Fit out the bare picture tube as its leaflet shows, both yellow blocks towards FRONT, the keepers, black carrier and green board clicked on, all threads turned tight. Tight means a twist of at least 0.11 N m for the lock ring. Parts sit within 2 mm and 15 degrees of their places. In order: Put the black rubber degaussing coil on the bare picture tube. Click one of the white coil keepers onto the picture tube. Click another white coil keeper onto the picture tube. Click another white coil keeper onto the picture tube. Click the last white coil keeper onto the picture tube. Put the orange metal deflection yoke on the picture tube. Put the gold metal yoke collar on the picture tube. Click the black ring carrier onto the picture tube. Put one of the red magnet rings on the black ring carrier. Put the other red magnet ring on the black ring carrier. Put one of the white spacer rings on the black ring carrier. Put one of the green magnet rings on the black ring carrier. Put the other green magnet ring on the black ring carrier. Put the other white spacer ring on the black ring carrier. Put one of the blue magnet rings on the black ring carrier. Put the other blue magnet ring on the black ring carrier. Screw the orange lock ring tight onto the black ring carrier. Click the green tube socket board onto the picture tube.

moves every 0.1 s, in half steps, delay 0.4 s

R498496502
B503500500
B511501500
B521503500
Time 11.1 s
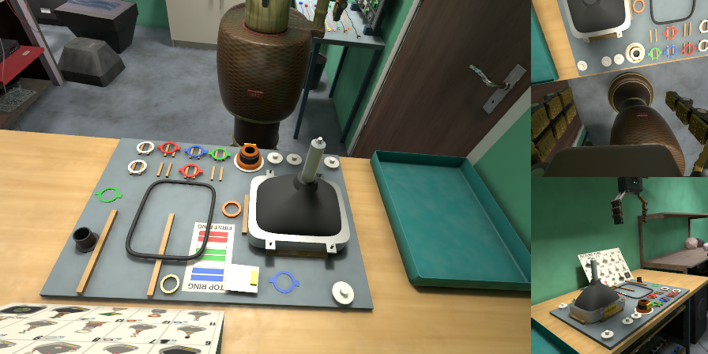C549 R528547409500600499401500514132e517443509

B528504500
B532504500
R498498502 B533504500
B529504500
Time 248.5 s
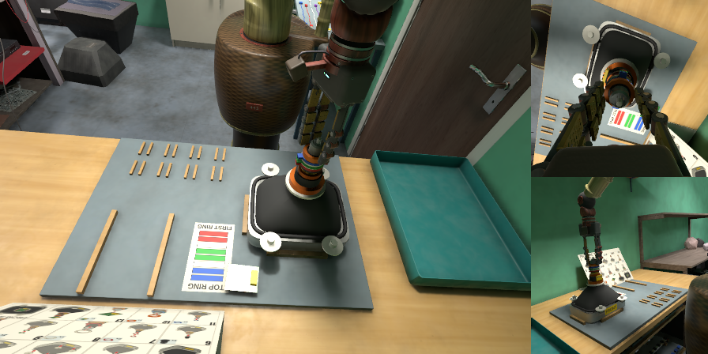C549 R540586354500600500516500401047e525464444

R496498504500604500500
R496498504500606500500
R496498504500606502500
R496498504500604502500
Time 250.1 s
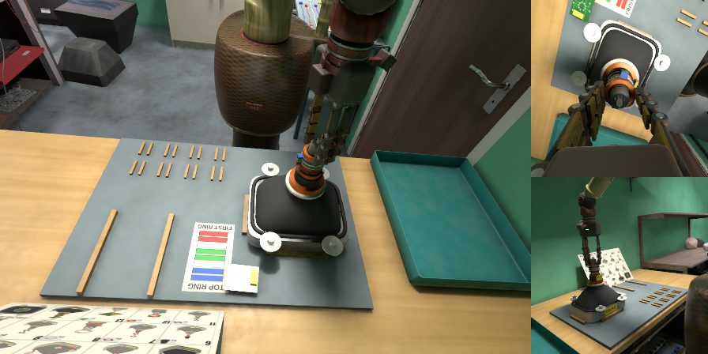C549 R539587354500600499472501596047e525463444

R498496504500512500500
hold
Re503502482
R498496504502500500500
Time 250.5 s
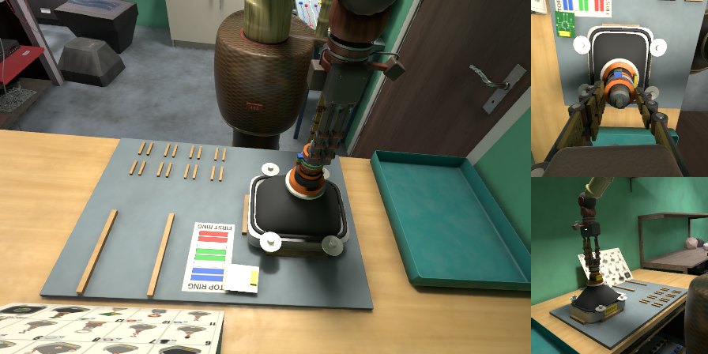C549 R539587354500600500498500600047e525464444

hold
hold
R498496504502510500500
R498496504502518500500
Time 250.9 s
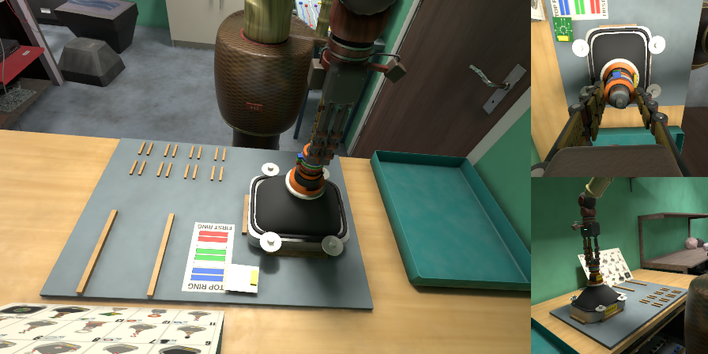C549 R539587354500600499501501600047e525463444

R498496504500520500500
R498498504500516500500
R498498504500510500500
hold
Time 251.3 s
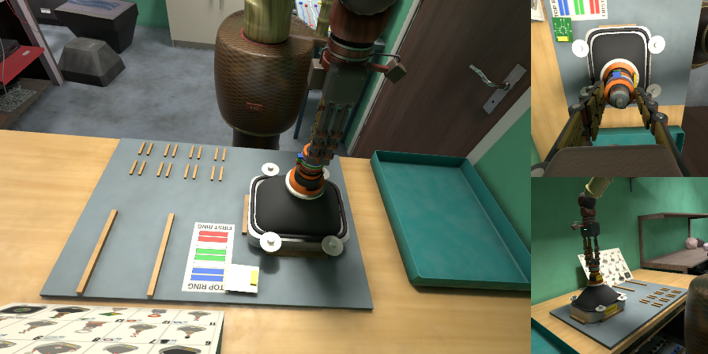C549 R539587354500600500506500600047e525463444

hold
R498496504502502500510
hold
hold
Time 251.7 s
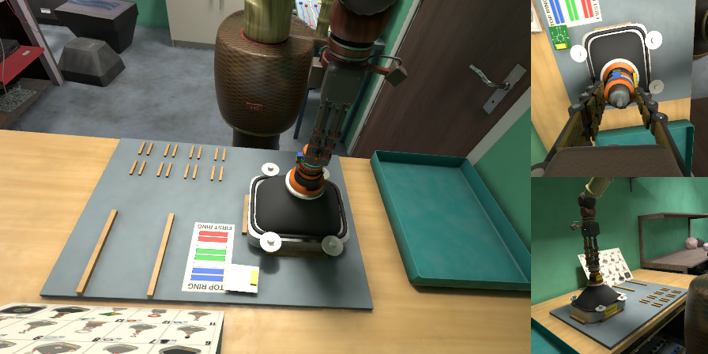C549 R539587354500600499515501599047e525463444

hold
hold
hold
hold
